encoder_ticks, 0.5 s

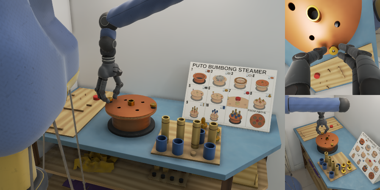R joints 86 38 -116 115 -66 -15 26, 609 -174 139, 0 0 -100, -76 65 0, 33, tips 0 -28 177, 15 28 178, -15 27 178. Torso joints 902. Base. Camera -616 -450 696, 91 9 -40, 10 -100 0
3025,2475,733,3355,1300,1881,2341,33,0,-28,177,15,28,178,-15,27,178,902,0,0,2048

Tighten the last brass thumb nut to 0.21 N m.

3065,2452,674,3355,1344,1897,1721,33,0,-28,177,15,28,178,-15,28,178,904,0,0,2048
